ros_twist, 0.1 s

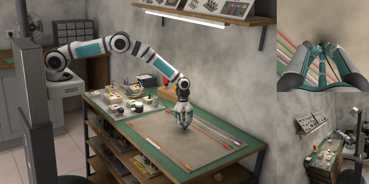R 624 -426 36, -2 -18 -98, 8 98 -18, 3, tips 0 -8 139, 9 -5 146, 8 6 143, -8 7 144, -9 -5 145. Base. Camera -352 -1459 817, 50 78 -38, 85 -53 2

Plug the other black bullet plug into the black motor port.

twist: {linear: {x: 0.000, y: 0.000, z: 0.073}, angular: {x: 0.00, y: 0.00, z: 0.00}}
gripper: {position: 0.032}
thumb: {thumb_x: 0.000, thumb_y: 0.000, thumb_z: 0.000}
index: {index_x: 0.000, index_y: 0.000, index_z: 0.000}
middle: {middle_x: -0.001, middle_y: 0.003, middle_z: 0.012}
ring: {ring_x: 0.000, ring_y: 0.000, ring_z: 0.000}
little: {little_x: -0.005, little_y: 0.004, little_z: 0.013}
cmd_vel: {linear: {x: 0.000, y: 0.000}, angular: {z: 0.00}}
